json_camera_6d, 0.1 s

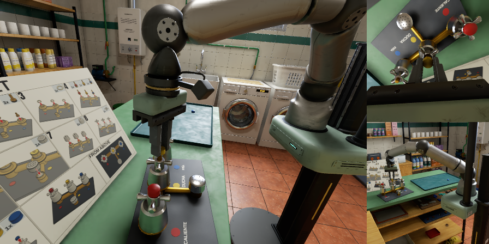R -50 54 374, -9 92 39, -53 29 -80, 20. Base. Camera 1210, 8 -92 -39
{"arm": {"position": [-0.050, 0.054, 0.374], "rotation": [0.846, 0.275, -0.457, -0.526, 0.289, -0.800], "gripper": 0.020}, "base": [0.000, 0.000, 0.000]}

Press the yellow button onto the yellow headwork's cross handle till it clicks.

{"arm": {"position": [-0.051, 0.059, 0.378], "rotation": [0.846, 0.275, -0.457, -0.526, 0.289, -0.800], "gripper": 0.000}, "base": [0.000, 0.000, 0.000]}
